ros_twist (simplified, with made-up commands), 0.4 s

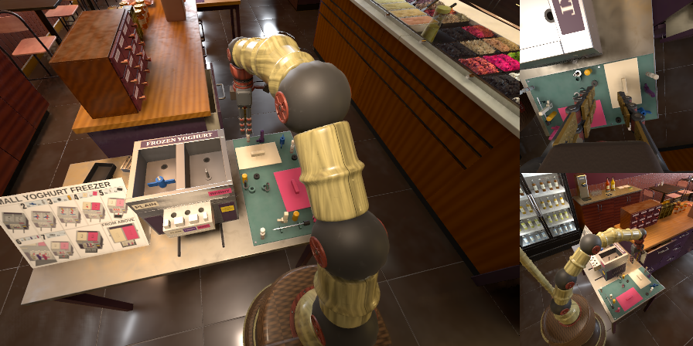R 707 92 283, -1 1 -100, 99 -15 -2, 42. Base. Camera 50 177 887, 57 -12 -81, -21 -98 0

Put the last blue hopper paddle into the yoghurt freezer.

twist: {linear: {x: 0.098, y: -0.157, z: -0.151}, angular: {x: 0.01, y: 0.00, z: 0.02}}
gripper: {position: 0.042}
cmd_vel: {linear: {x: 0.000, y: 0.000}, angular: {z: 0.000}}
